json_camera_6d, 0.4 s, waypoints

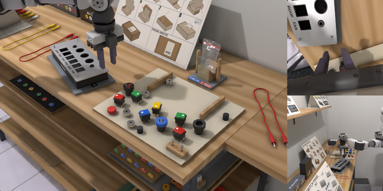R -119 -110 1231, 2 80 60, 79 -38 48, 33. Base. Camera 736, -4 -80 -60
{"arm": {"position": [-0.119, -0.110, 1.231], "rotation": [-0.614, -0.464, 0.639, 0.789, -0.384, 0.479], "gripper": 0.033}, "base": [0.000, 0.000, 0.000]}

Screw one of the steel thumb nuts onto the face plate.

{"arm": {"position": [-0.050, -0.079, 1.196], "rotation": [-0.995, -0.032, 0.091, 0.092, -0.602, 0.793], "gripper": 0.033}, "base": [0.000, 0.000, 0.000]}
